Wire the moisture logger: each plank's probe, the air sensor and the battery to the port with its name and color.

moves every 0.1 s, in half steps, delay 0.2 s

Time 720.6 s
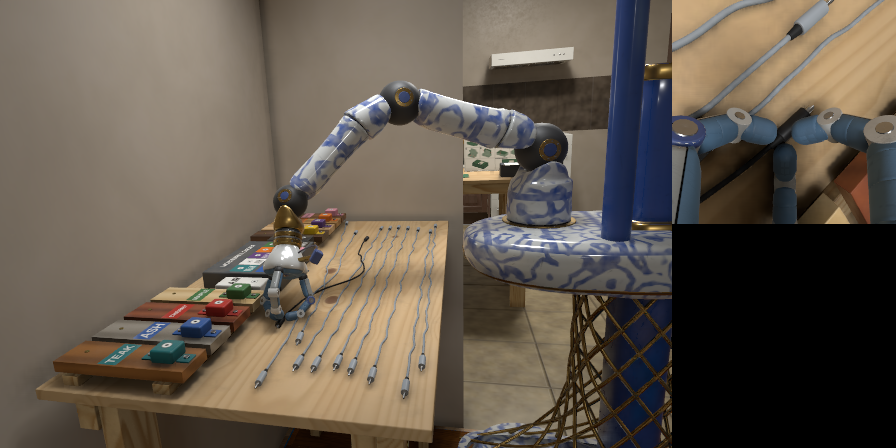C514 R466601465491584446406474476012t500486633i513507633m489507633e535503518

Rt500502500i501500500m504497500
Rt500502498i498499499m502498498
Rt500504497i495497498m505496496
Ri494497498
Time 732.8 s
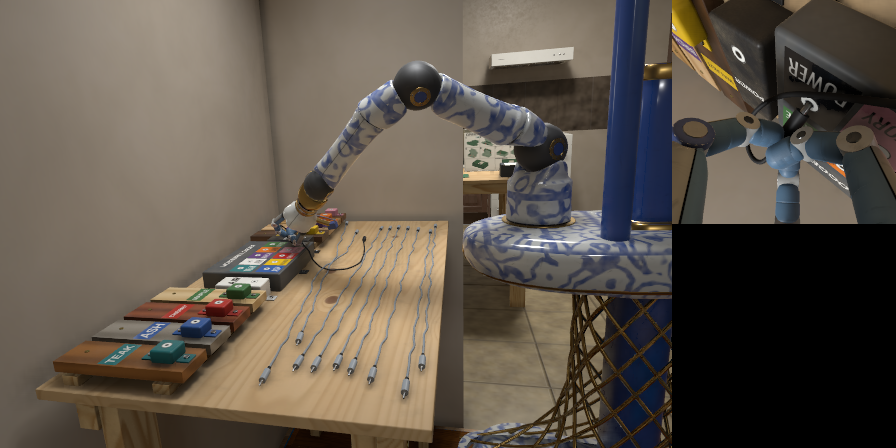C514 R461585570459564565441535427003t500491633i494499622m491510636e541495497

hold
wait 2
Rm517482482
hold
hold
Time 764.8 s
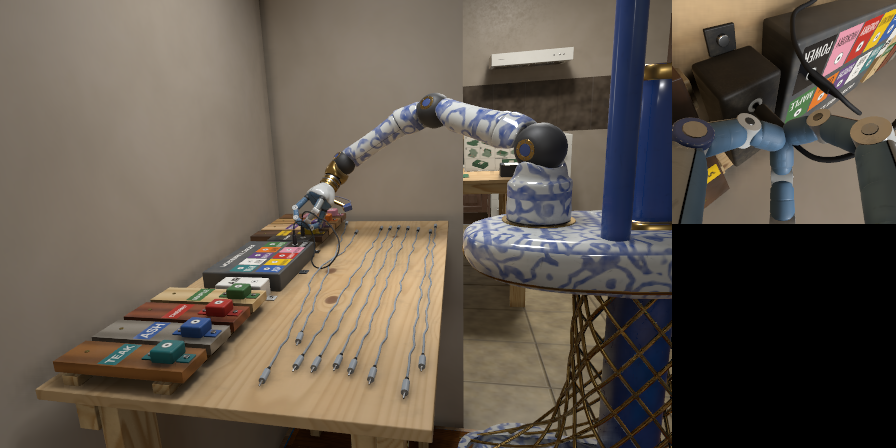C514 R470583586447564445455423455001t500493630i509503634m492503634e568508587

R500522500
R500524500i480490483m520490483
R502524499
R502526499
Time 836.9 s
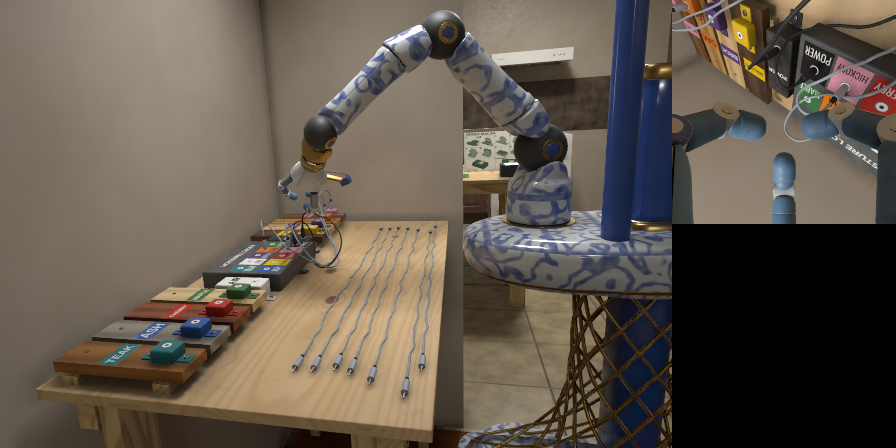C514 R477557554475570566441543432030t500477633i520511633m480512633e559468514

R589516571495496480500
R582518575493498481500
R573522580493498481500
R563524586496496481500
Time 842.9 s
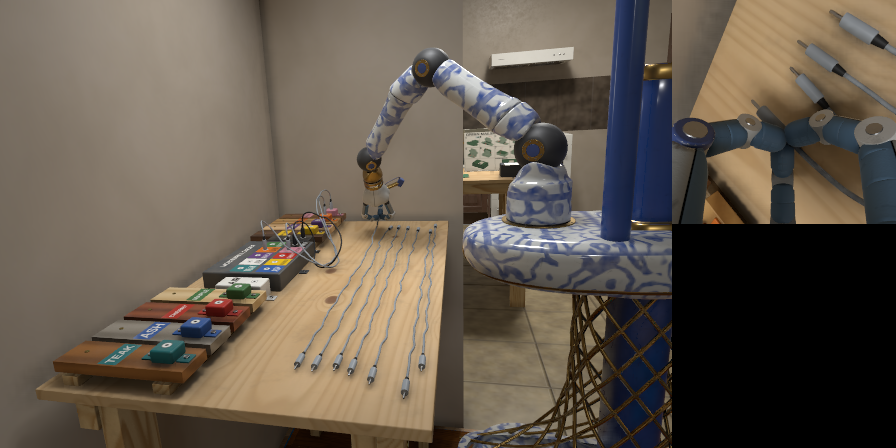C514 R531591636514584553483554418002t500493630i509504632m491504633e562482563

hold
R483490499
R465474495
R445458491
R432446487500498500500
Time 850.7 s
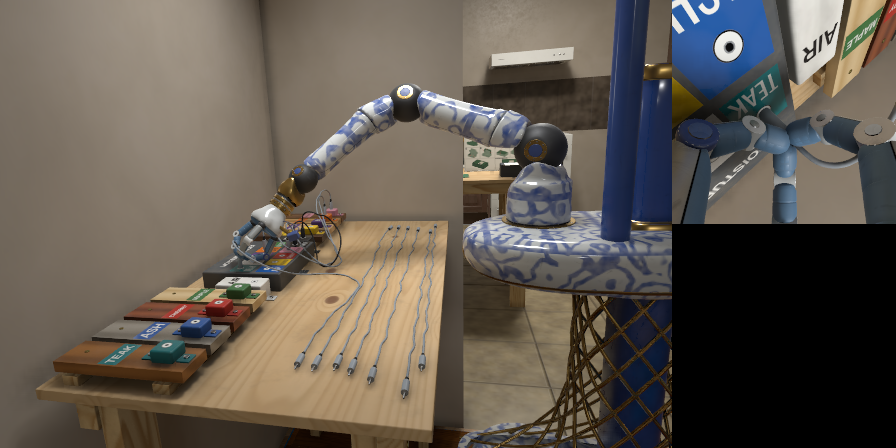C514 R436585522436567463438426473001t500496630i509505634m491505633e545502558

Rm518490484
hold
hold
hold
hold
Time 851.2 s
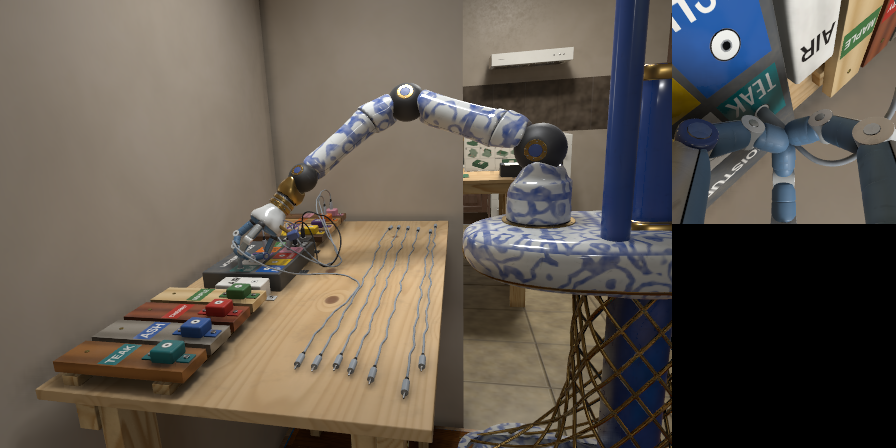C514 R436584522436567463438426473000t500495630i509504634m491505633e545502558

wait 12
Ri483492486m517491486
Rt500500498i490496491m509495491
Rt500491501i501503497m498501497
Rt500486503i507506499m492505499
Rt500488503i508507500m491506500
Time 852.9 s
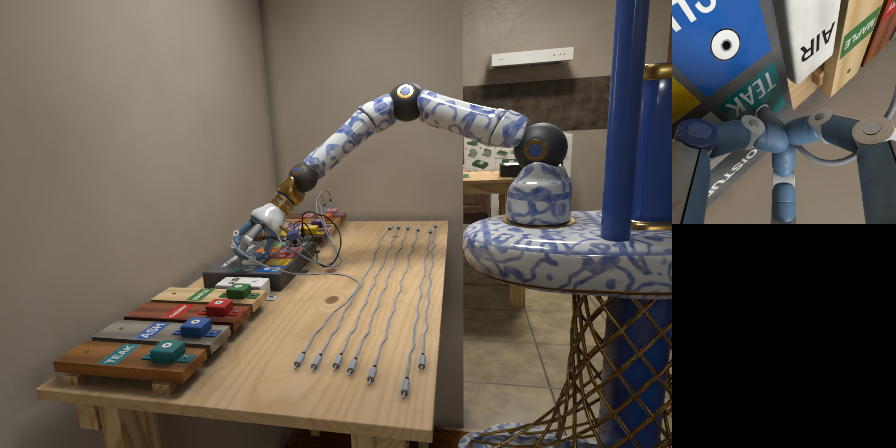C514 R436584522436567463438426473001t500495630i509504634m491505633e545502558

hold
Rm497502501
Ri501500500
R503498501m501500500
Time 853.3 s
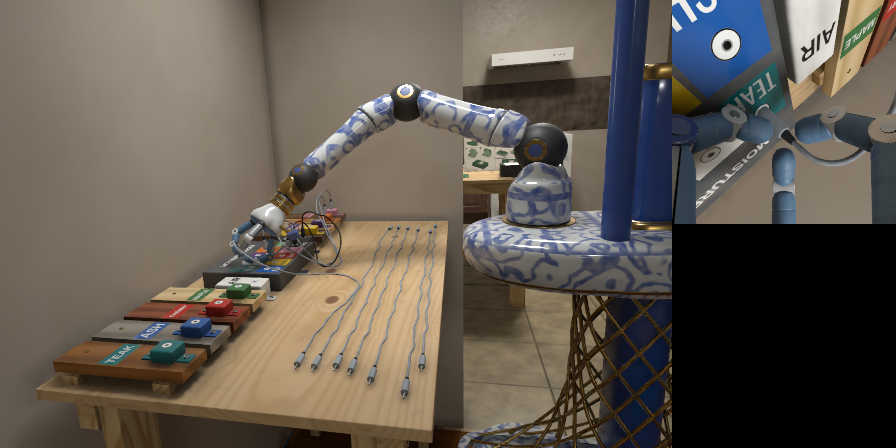C514 R436584522436567463438426473021t500481633i516509632m484509632e545502558

R508490505i499500500
R515478510i499500500
R525466515
R535454519t500496500i503502500m497502500
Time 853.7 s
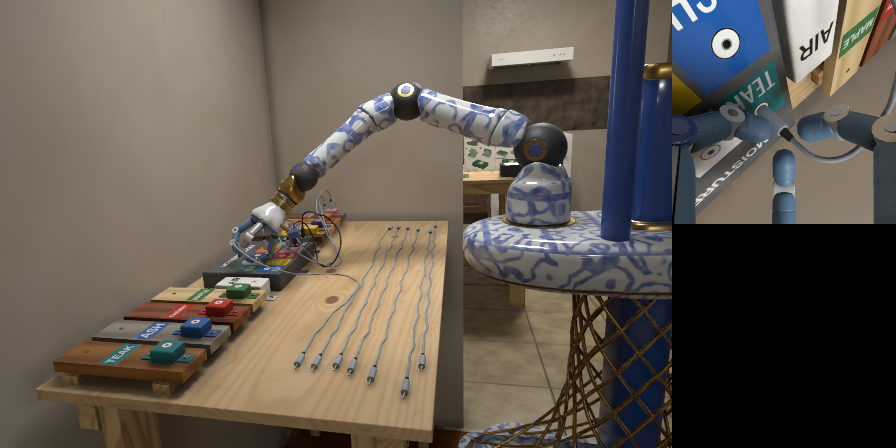C514 R437582523436567463438426473023t500481633i517510633m483510632e547499559

R539440523
R548430525
R555424523
R567426518m499500500
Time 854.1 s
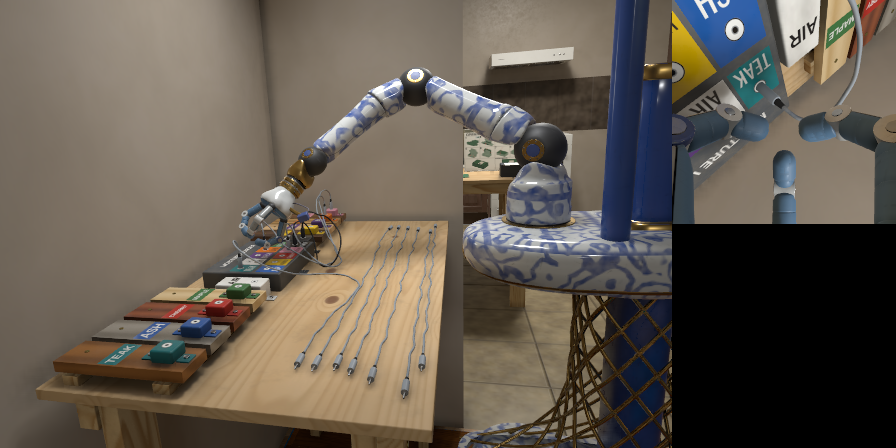C514 R444573527436567463438426473027t500478633i518511633m482511632e553491562

R580442506
R592460494
R602476484
R608486475
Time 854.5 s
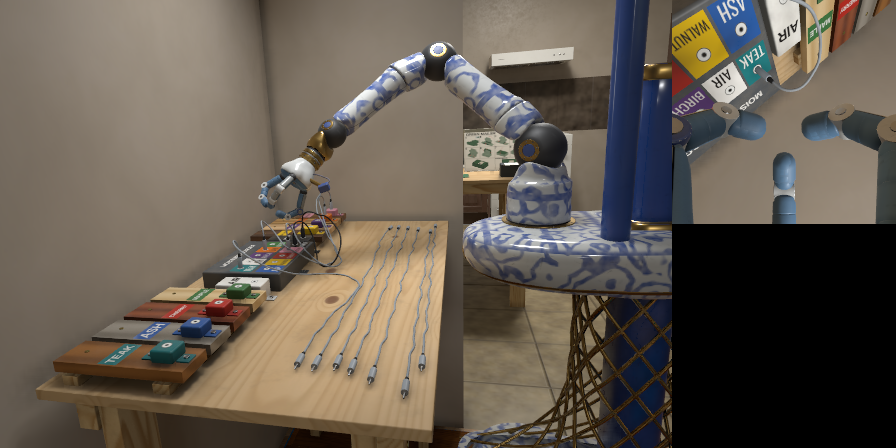C514 R458557530435567464438426473030t500477633i520512633m480511633e568476564

R611490471
R603492474
R581496480
R555498486
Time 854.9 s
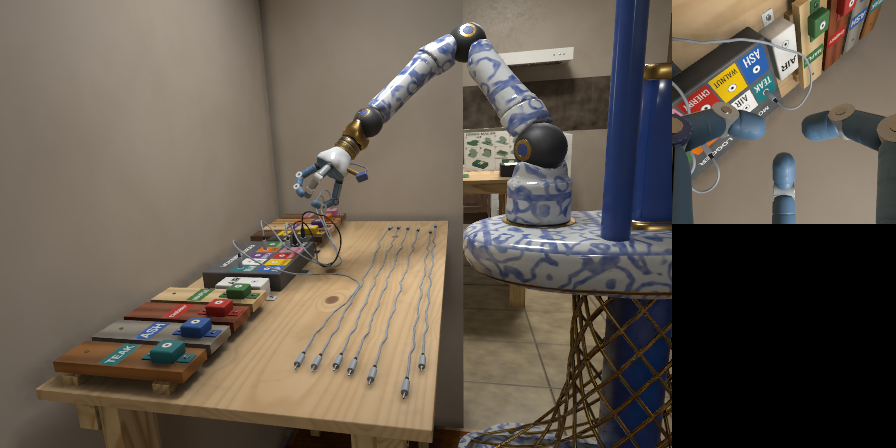C514 R484552525435567464439426473030t500477633i520512633m480511633e591465566

R524500493
R505502497
hold
hold
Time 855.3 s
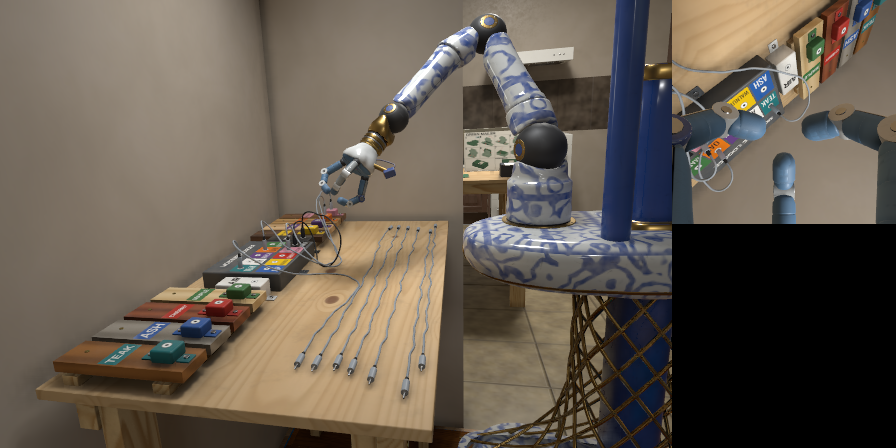C514 R494551522435567463438426473030t500477633i520512633m480511633e597464566

B500502500
B500508500
B500518500
B500528500
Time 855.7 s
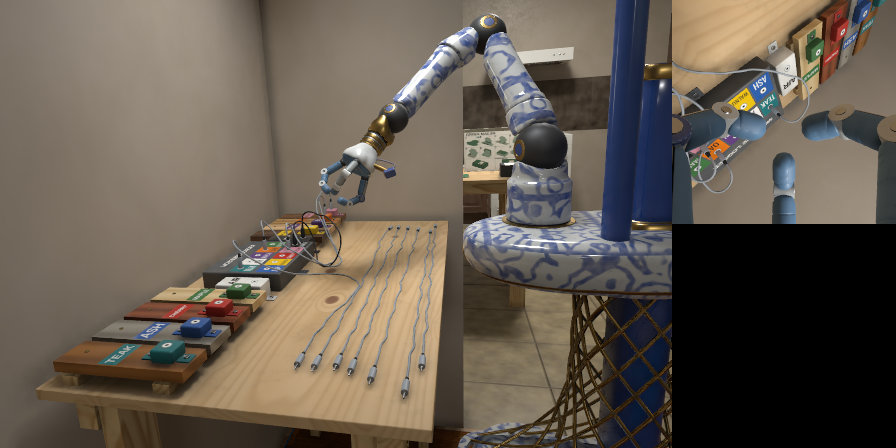C514 R494551522436567463438426473030t500477633i520512633m480511633e597464565

B500537501
B500542501
B500545500
B500546500
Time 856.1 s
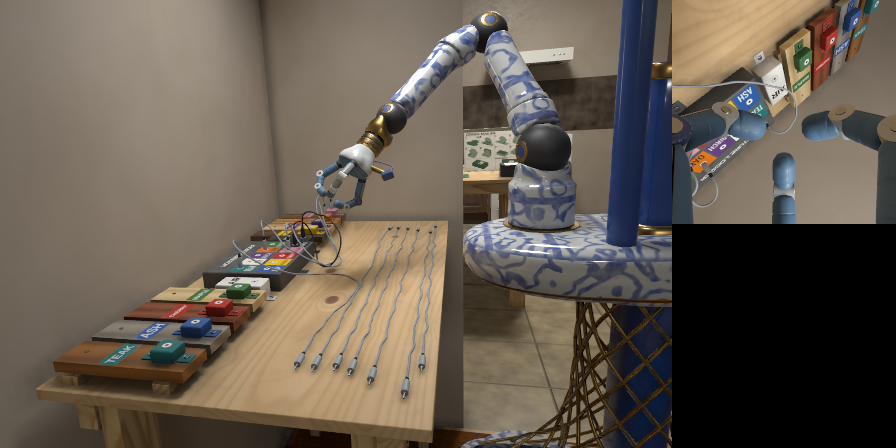C514 R491551509436567463438426473030t500477633i520512633m480511633e593464550

B500544501
B499539501
B499532500
B500523500
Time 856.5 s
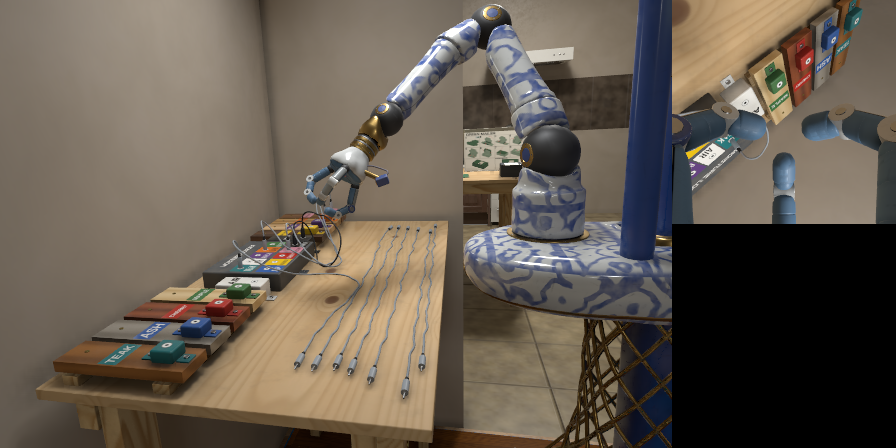C514 R486551491436567463438426473030t500477633i520512633m480511633e590464536

B500512500
hold
hold
hold
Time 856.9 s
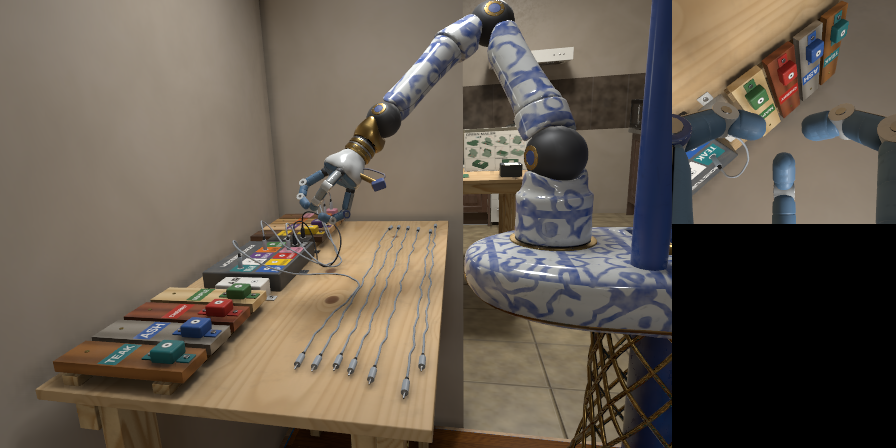C514 R484551481436567463438426473030t500477633i520512633m480511633e587464525

hold
hold
hold
R499516479499500494500
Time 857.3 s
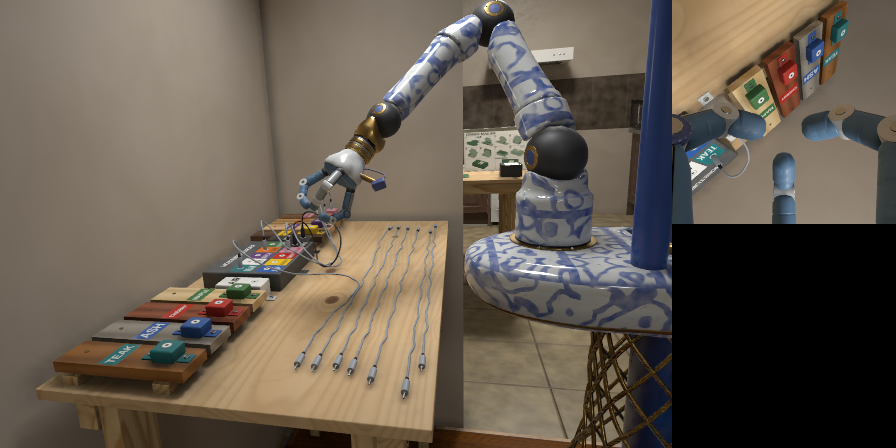C514 R484551481436567463438426473030t500477633i520512633m480511633e587464526

R498532457496500486500
R494550431493498476500
R496562414492498470500
R494566408492500470500
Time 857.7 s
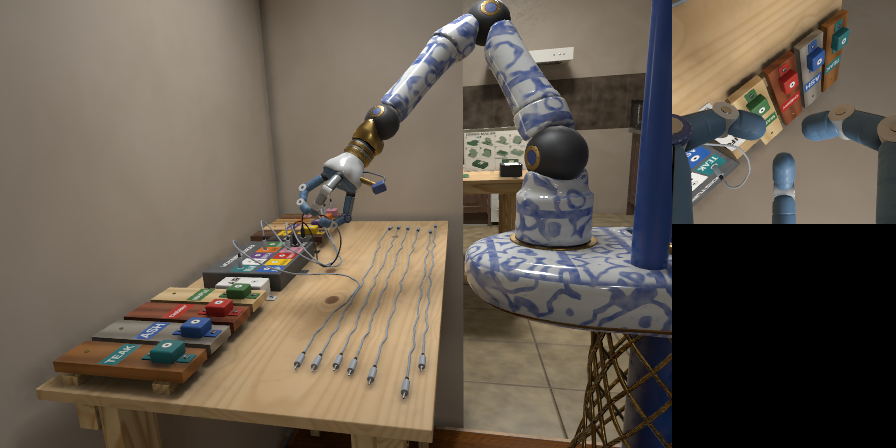C514 R484555475441571461433430474030t500477633i520512633m480511633e579463521

R496564407492500470500
R497564413492498470500
R497562420493498472500
R497558428495498475500
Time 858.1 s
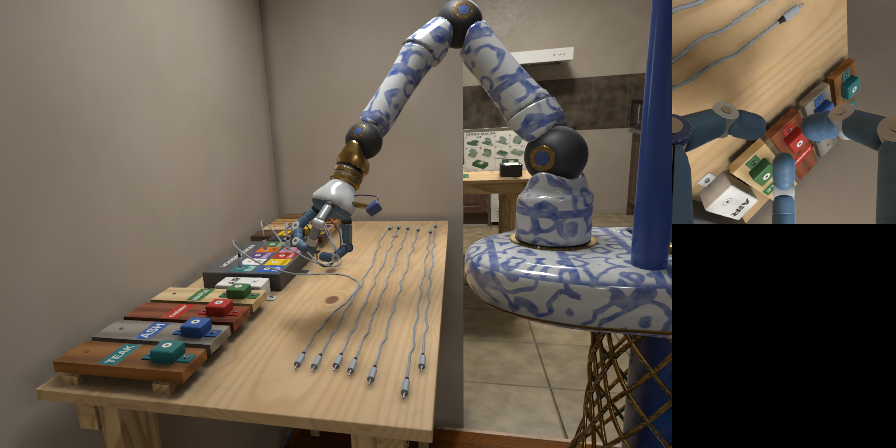C514 R484568457457578456421443478030t500477633i520512633m480511633e564465511

R497554437495498480500
R499552443494500482500
R498550450495500484500
R498550453495500484500
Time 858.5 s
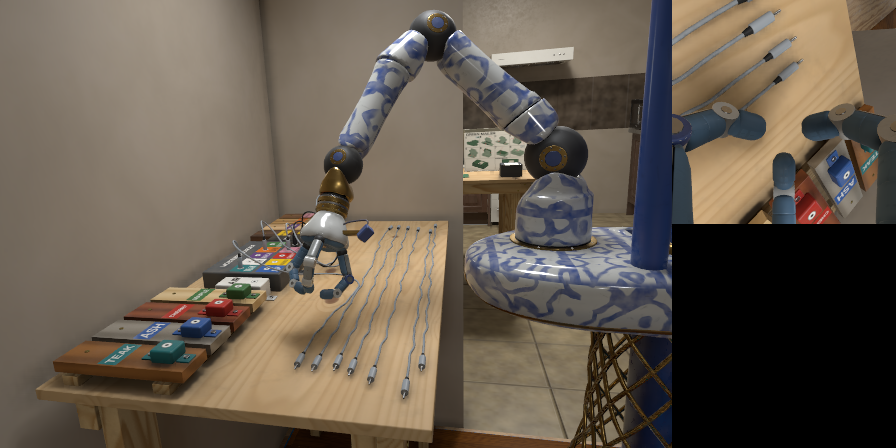C514 R484582439474583451411460479030t500477633i520512633m480511633e546474499

R499548454495500484500
R499538463497500488500
R499526475498500492500
R500514488
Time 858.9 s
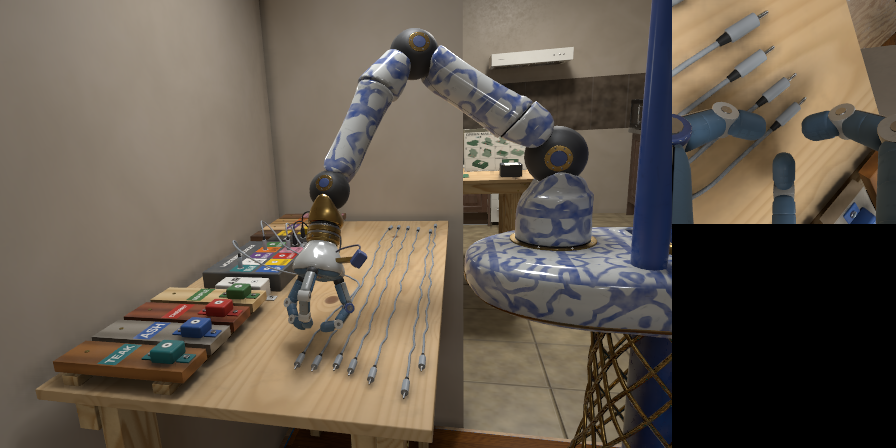C514 R483592430484584448407469480030t500477633i520512633m480511633e539481494

hold
R500502500
R500502500
R498504501t500503500i498498500m502499500
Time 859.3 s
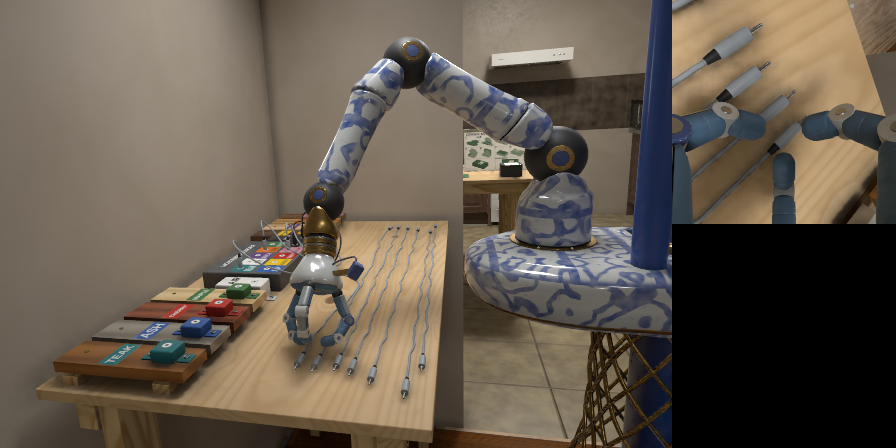C514 R483595426487584447406473480030t500477633i520512633m480511633e536484492

R489512504499498498500t500504499i496497498m504498498
R477522509500498496500t500512494i485491490m515491490
R477526509500498496500t500501499i497499499m502499499
R485522506t500508495i488494493m511493493
R493520504t500496503i506504505m494503505
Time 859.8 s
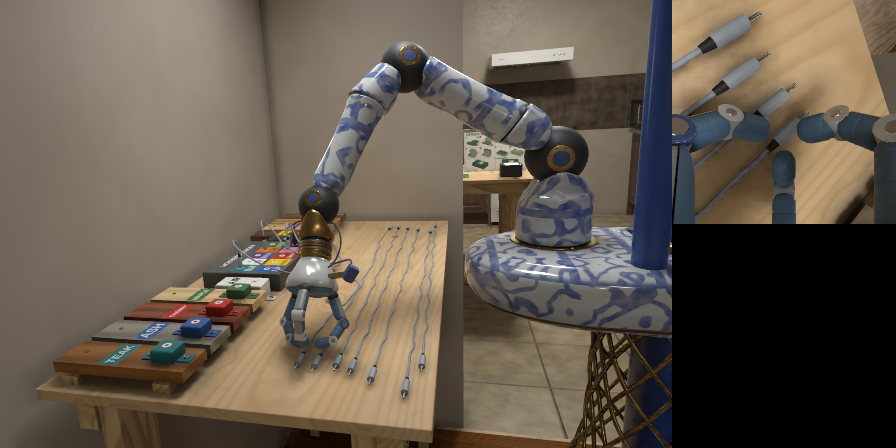C514 R481597427489584447406474479018t500482631i514508630m485509630e534487492

R497518502t500497503
R500512500
Rt500495503i504502502m495503503
R500510500t500495503m495503503
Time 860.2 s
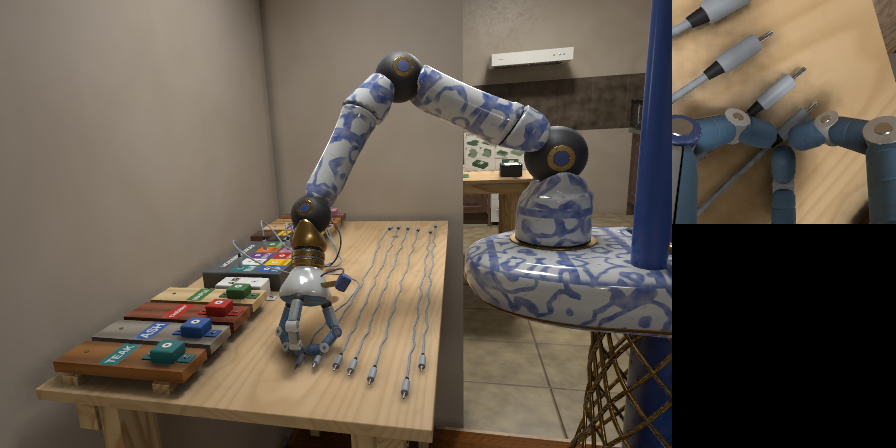C514 R479601428490584447406475479013t500485630i513508630m488507630e532491492

Rt500494504m494503504
Rt500494504
Rt500493504m493502504
hold
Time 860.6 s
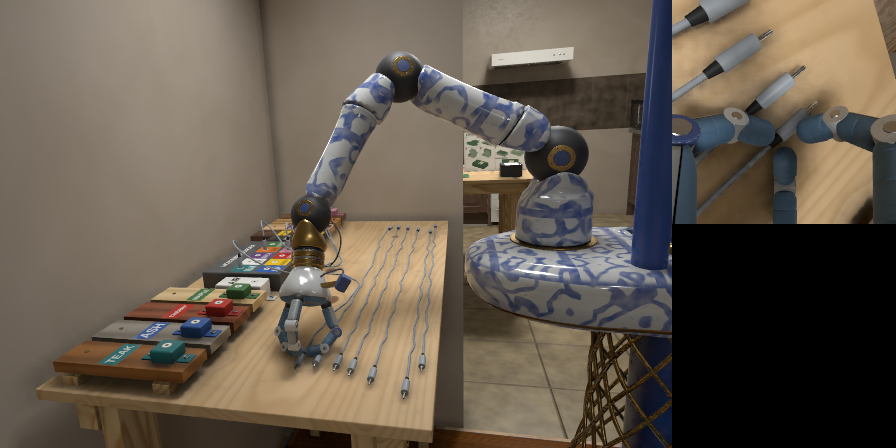C514 R479601428490584447406475479018t500484631i516510632m487509631e532491491

R502510499497500499500m493502503
Rt500504501i496498500m502497501
Rm503497500
Rt500505500i496497500m503497500
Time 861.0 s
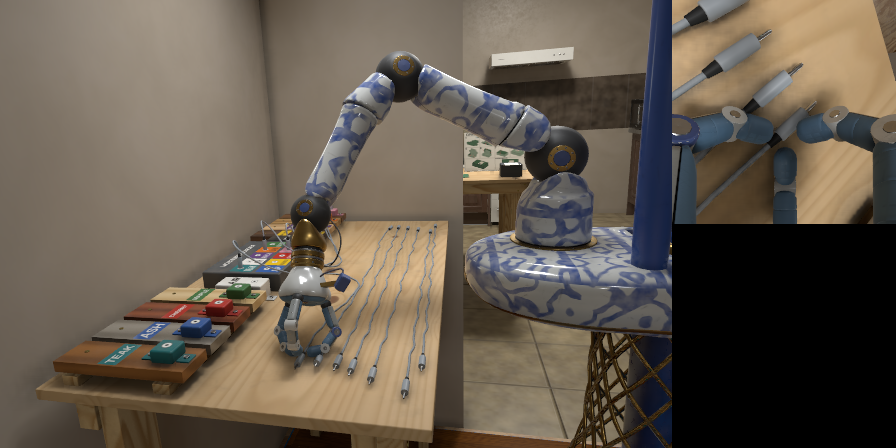C514 R479601428490584447406475479020t500482632i516510632m485510632e532491491

Rt500505500i496497500m504496500
Rt500504500i496497500m503496500
Rt500504500i496498500m503496500
Rt500504500i500501500m503496500
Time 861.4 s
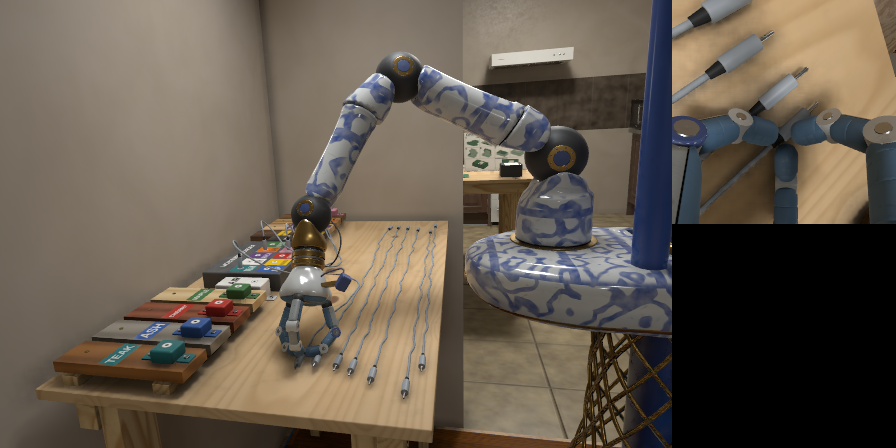C514 R479601428490584447405475479009t500488633i511506632m490508632e532491492

Rt500501499i498499499m501498499
Rt500503497i495497497m504496496
Rt500504497i494496497m505495496
Rt500505497i494496497m506495495
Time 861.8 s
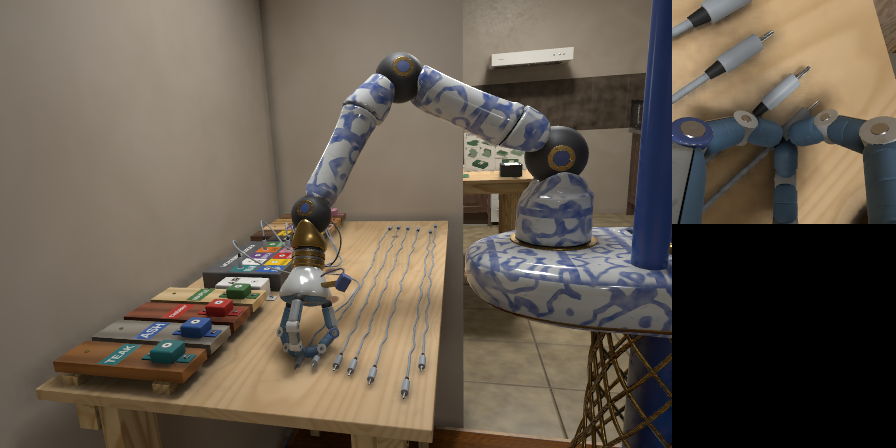C514 R479601428490584446405475479007t500490633i511507632m492507633e532491492

hold
R499506498
R499498498
R499492498
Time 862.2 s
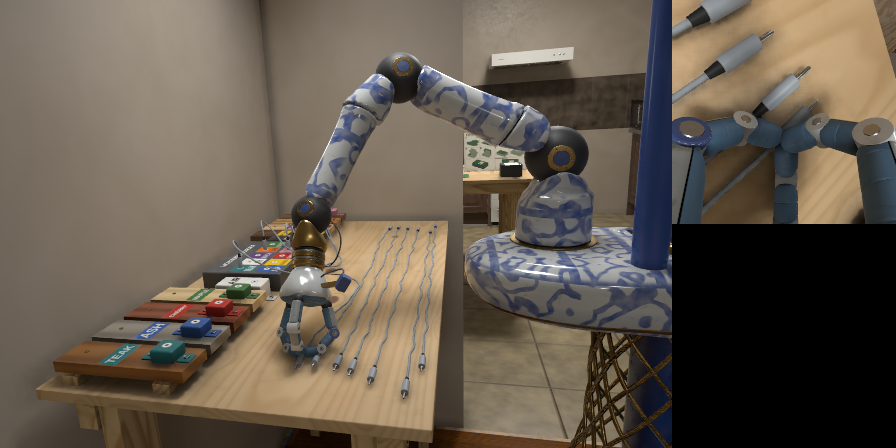C514 R479601428490584447405475479002t500490632i506503629m492506633e532491492

R500488500i498500500m505495496
R500482500t500503498i499500500m504496496
R500476500
R500470500t500504498i499500500
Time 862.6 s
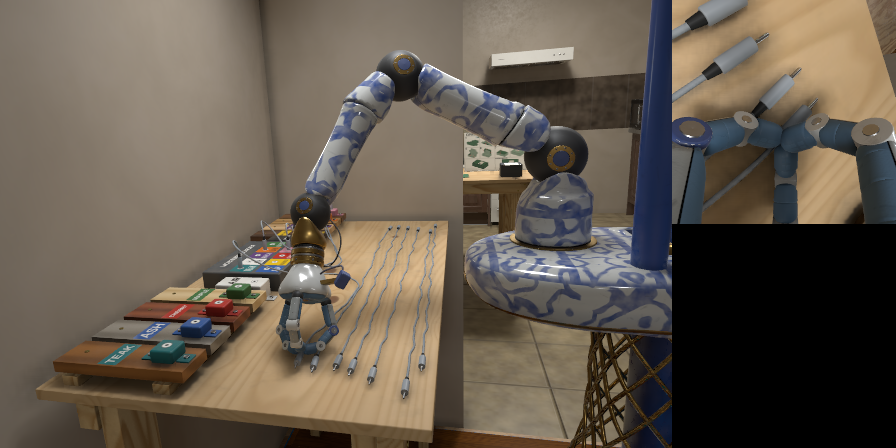C514 R479599428490584446405475479002t500490632i506503629m492506633e533489492

R502466499
R502472499
R500488500
hold
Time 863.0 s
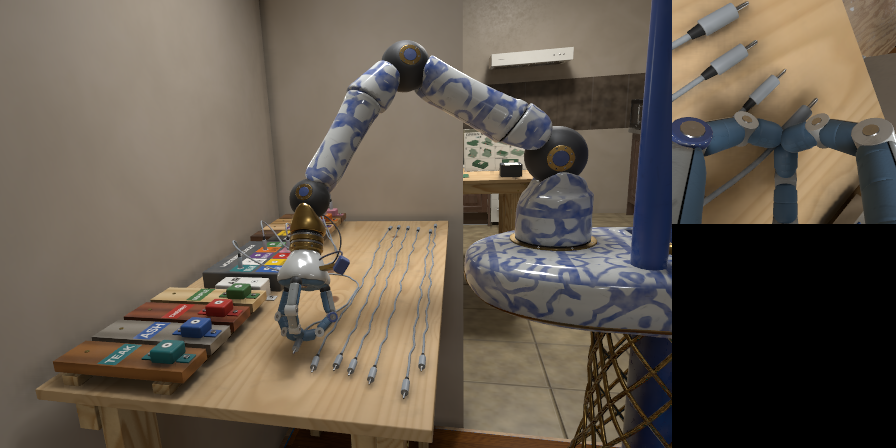C514 R479593428490584446405475479002t500490633i506503630m492506633e535485491

hold
hold
hold
R495492499508494505500
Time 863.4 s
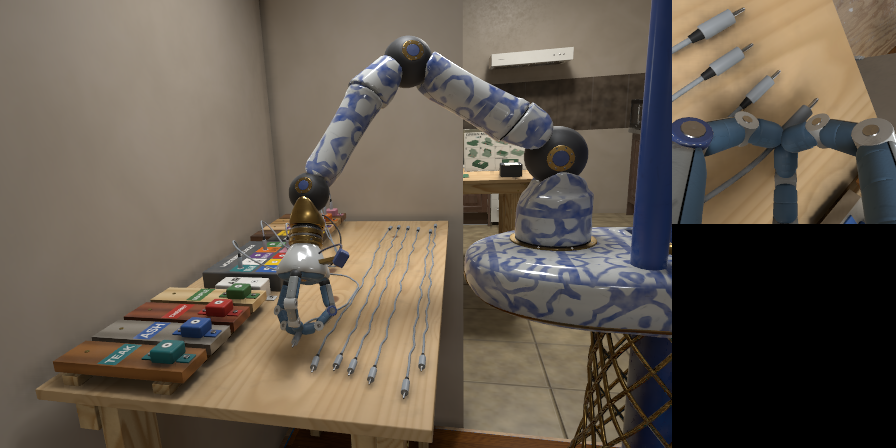C514 R479591428490584446405475479002t500490633i506503630m492506633e536484491

R488480495515486510500
R481470491525476515500
R476464491532470518500
R474460487536468521500
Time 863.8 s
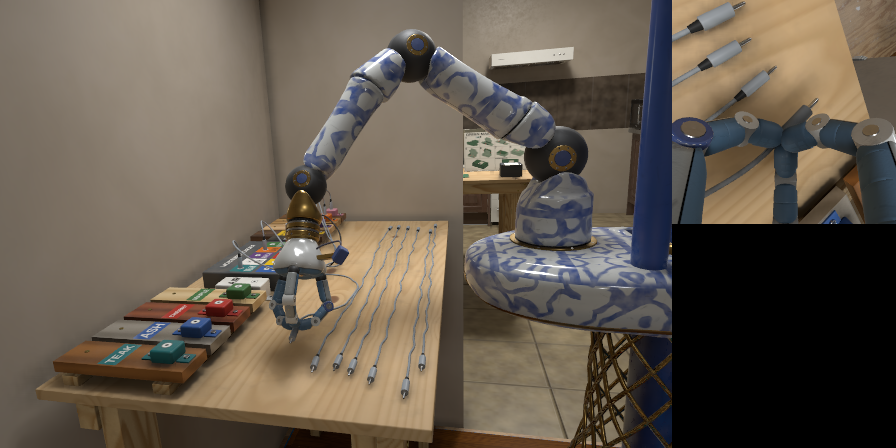C514 R476587427489588454410472466002t500490633i506503630m492506633e538480484

R471458487536468521500t500504497i498499499m506495495
R470460488534468522500t500505497
R467464487534468522500i497498499m507494495
R467466487537468523500
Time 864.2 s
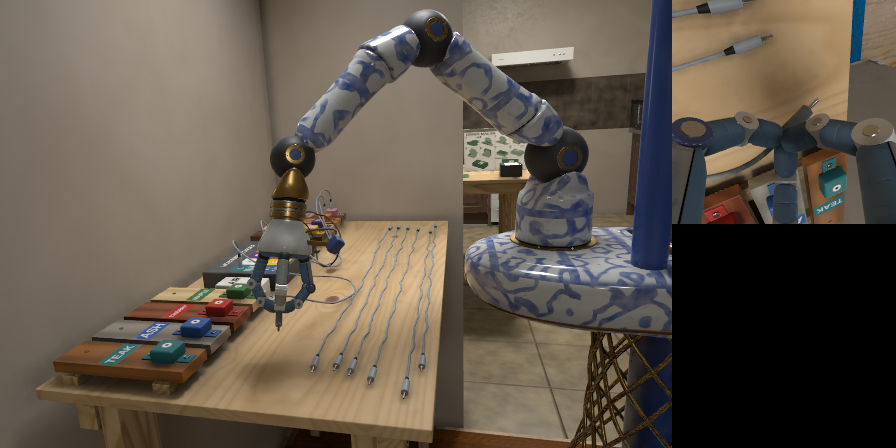C514 R471579426485595472424471442002t500490633i506503630m492506633e541476473

R466468485537468523500
R464470486534468522500
R462472487534468522500
R461474486537468523500
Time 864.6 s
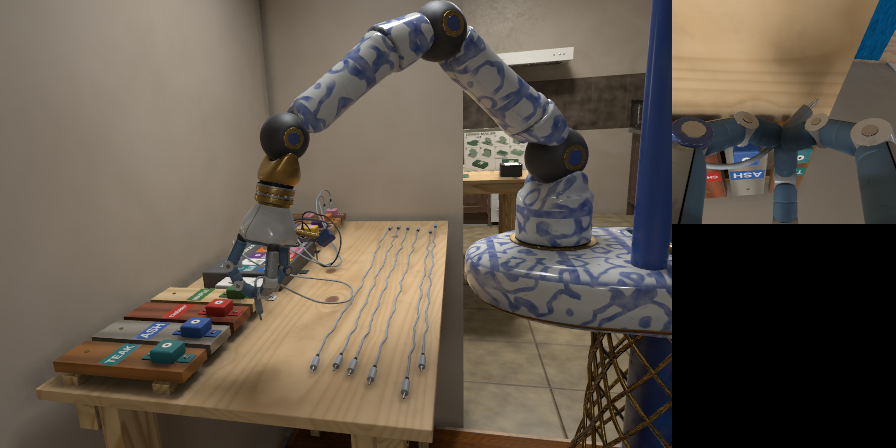C514 R462570423472596495449480416001t500490633i506503630m492506633e545476459

R463474485535468524500
R463474485534468522500
R462474487534468522500
R462476487535468524500
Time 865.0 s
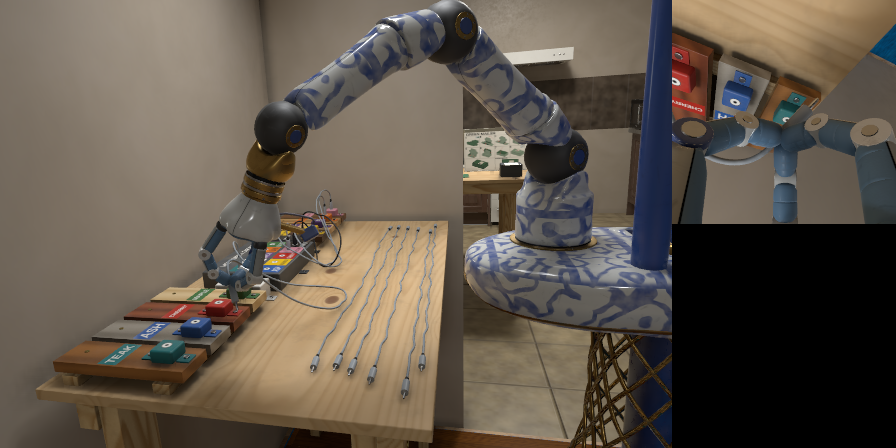C514 R454564421458590508470495405001t500490633i506503630m492506633e546477452

R463478489534470522500
R463482489533472520500
R463488489530472519500
R464500494526474517500
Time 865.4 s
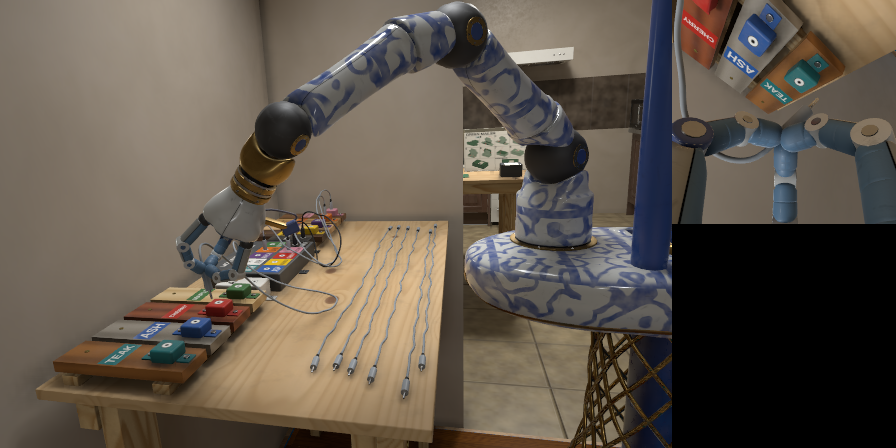C514 R445558418441579518493517402001t500490633i506503630m492506633e548479445

R464510498521480516500
R463528501516486511500
R465544504510492508500
R467556508505496504500
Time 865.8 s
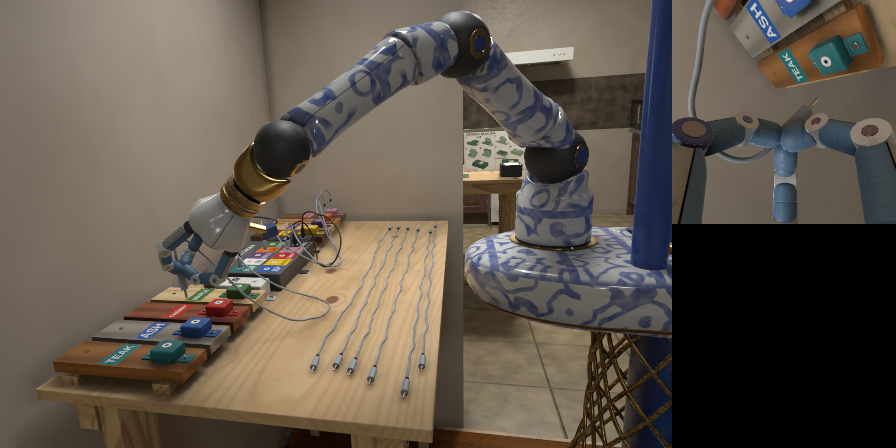C514 R436559417429567521507536407001t500490633i506503630m492506633e547486439

R470558508t500506496
R479550508
R487536505t500505497
R494520501i498499500m505495496
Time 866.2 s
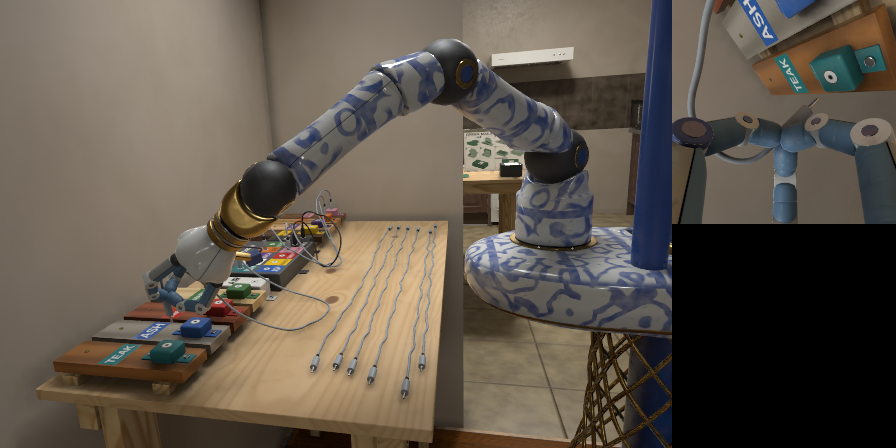C514 R429570419427565521508538408001t500490633i506503630m492506633e541495437

Rt500504497
Ri498499499
Rt500505497
hold
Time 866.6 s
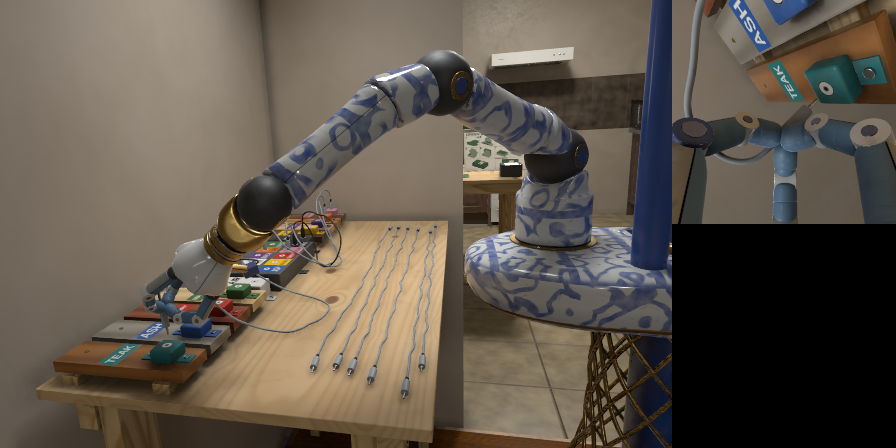C514 R428573419427565521508538408001t500490633i505503630m492506634e540497436

hold
R504508502498500501500
R505514504498502504500
R502516503
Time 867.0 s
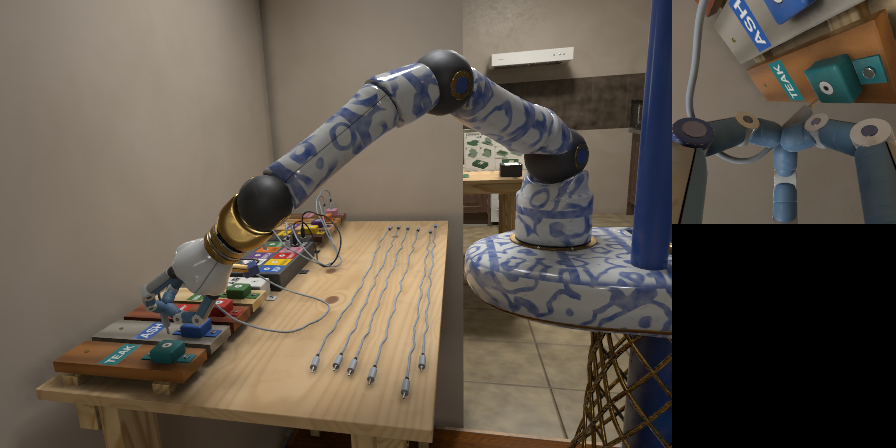C514 R428573419427565521508538408001t500490633i505503630m492506634e540497436

R497514499
R495514499
R495514499
R496512500
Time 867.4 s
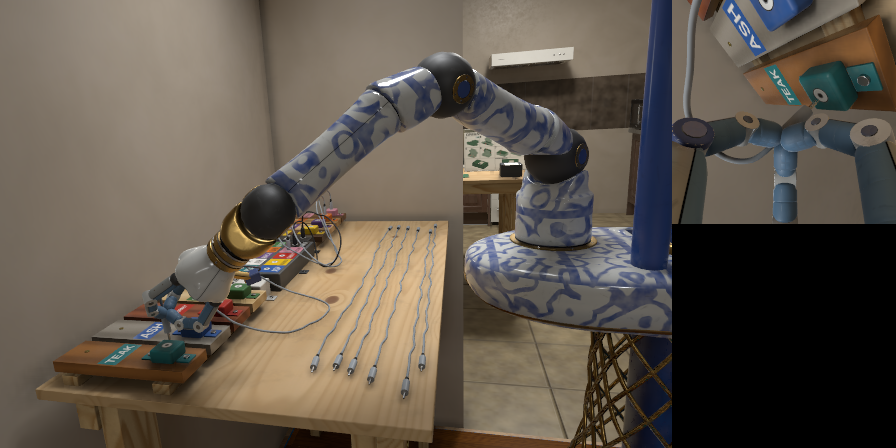C514 R428575419426564521507537407001t500490633i505503630m492506634e541498435

R497508499
R500510500
R503512501
hold
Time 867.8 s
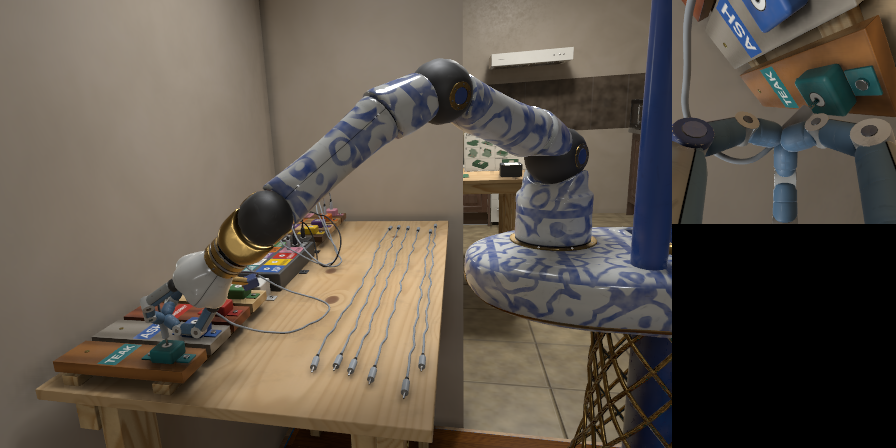C514 R427577419426564521507537408001t500490633i505503630m492506634e540500435

hold
Ri497499498m507495494
Rt500506496i497498498m508495494
Ri496498498m508494494
hold
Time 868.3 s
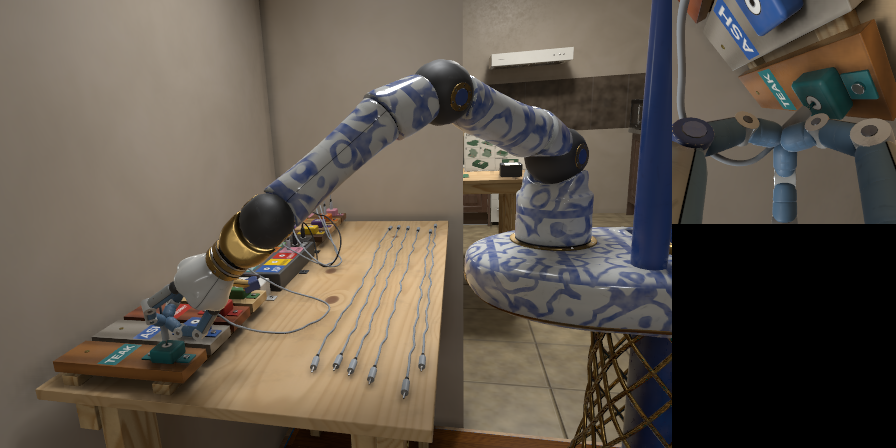C514 R428578419426564521507537407001t500490633i505503630m492506634e540501434

hold
R500508500t500507495i495497496m510493492
R500512500t500511492i490495492m514491488
R500516500t500513490i488493490m517489485
R501520502i488493490
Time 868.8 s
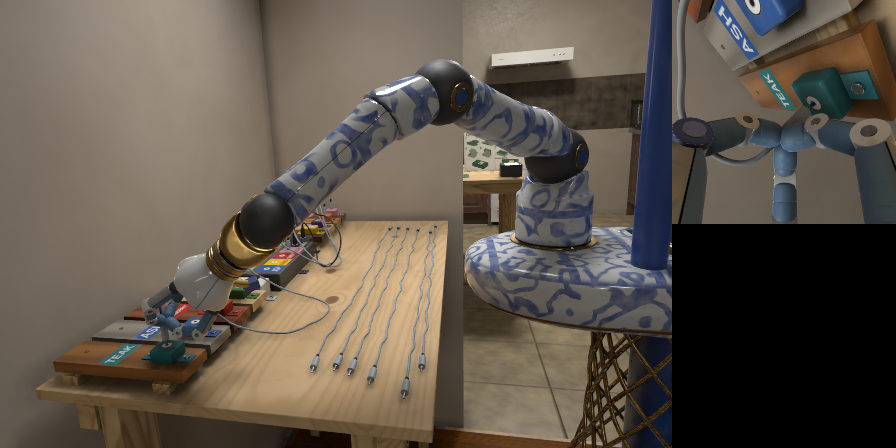C514 R428578419426564521507537407001t500490633i505503630m492506634e540501434

R501520502
R500524500
R500528500
R500530500
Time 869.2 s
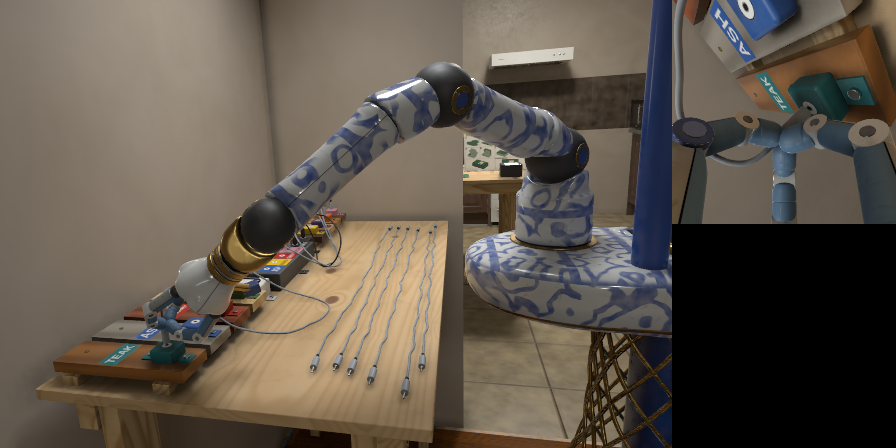C514 R428580419426564521506537407001t500490633i504502630m491505634e540502434

hold
hold
R499516503
R499508503
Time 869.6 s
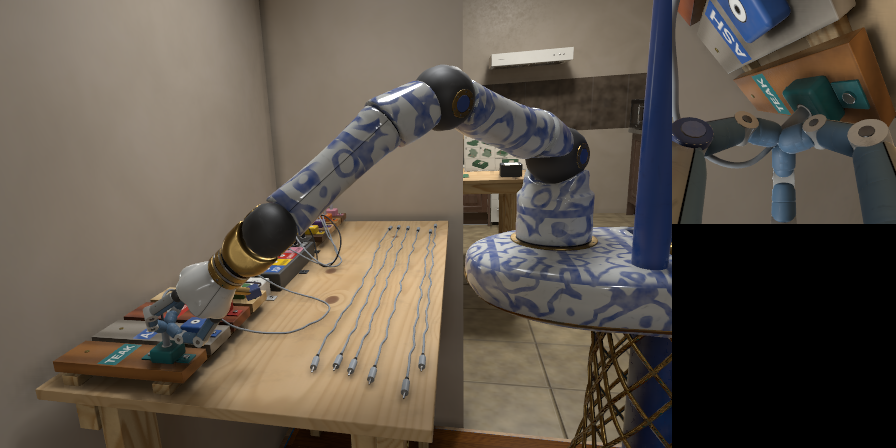C514 R428581419426564520506537407001t500490633i504502630m491505634e540503433

R499504503
R499500503
R498498501
R498496501
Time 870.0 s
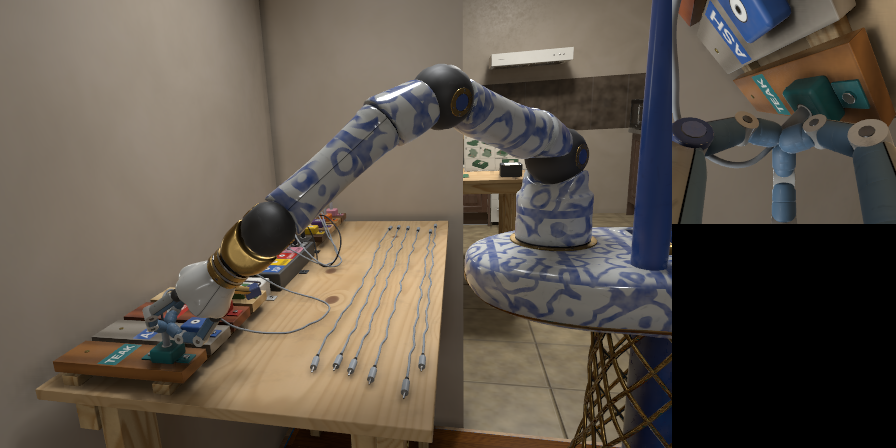C514 R428581419426564521507537408000t500490633i504503630m491505634e540502434

Rt500512491i490494492m516490486
Rt500511492i492495493m514491488
Rt500512491i490494491m515490486
Rt500513490i488493490m517489484
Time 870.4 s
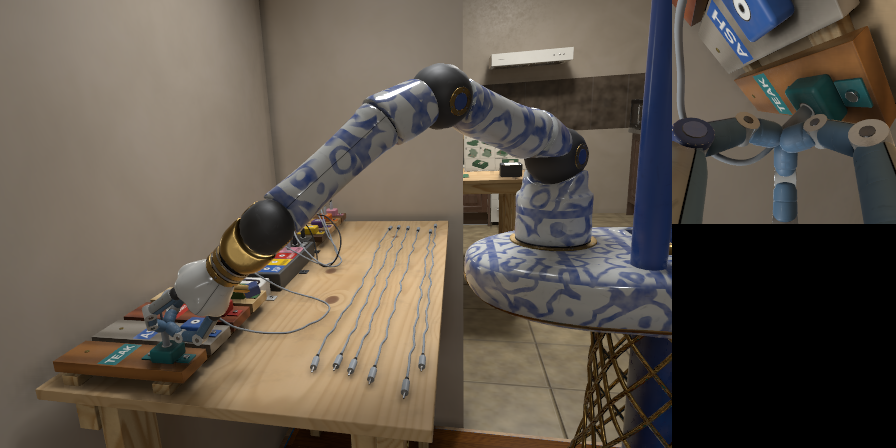C514 R428580419426564521507537408000t500491633i504503630m492506634e540502434

Rm517488484
Rt500513490
hold
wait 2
Rt500511492i491494492m514490487
